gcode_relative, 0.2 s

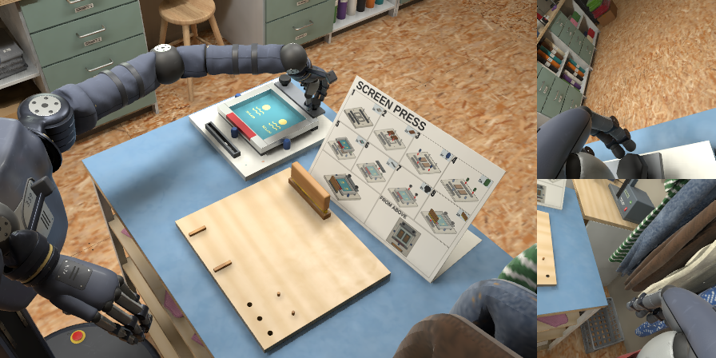R 362 -201 1199, 0 0 -100, 100 0 0, 96, tips 15 -12 123, 21 106 124, 4 106 125, -13 107 122, -28 104 102. L 601 660 949, 0 0 -100, -42 -91 0, 41, tips 15 -19 125, 23 -75 126, 6 -75 126, -10 -40 66, -21 -39 60. Base. Camera 659 -585 1933, -10 68 -72, 99 15 0

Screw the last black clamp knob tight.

T2 G91 G1 X0.0 Y0.0 Z0.0 A0.0 B0.0 C0.0 S39.6
T2 M100 (index) 0.1 2.7 0.0
T2 M100 (middle) 0.0 2.1 0.0
